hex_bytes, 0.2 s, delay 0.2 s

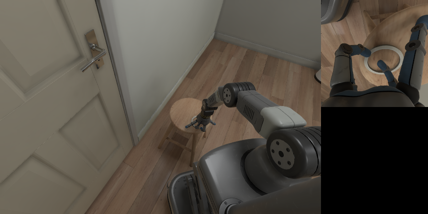R 274 914 537, -1 100 1, -13 -1 99, 23, tips 0 -18 111, 92 0 112, 0 18 111, -92 0 112. Camera 1382, 2 80 60, 100 -2 0

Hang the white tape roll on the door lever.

7DE7E882E8037FD81AD1C800800800800800800800800800800800800
